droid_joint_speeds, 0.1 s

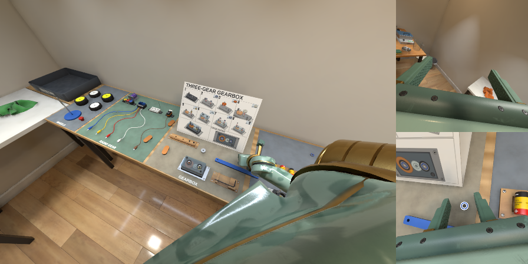R joints -36 30 6 124 11 -68 -101, 287 -434 42, 54 -38 -75, -58 -81 -1, 46. L joints 67 24 43 139 109 121 -59, 221 634 610, 32 95 -7, 91 -28 29, 110. Torso joints 427. Base. Head -31 48. Camera 105 -41 640, 57 -34 -75, -52 -85 0

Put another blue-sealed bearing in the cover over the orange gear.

[-0.01, 0.00, 0.00, 0.00, -0.01, 0.01, 0.00, 0.58, 0.00, 0.00, 0.00, 0.00, 0.00, 0.00, 0.00, 0.00, 0.000, 0.000, 0.000, 0.00, 0.00, 0.00]
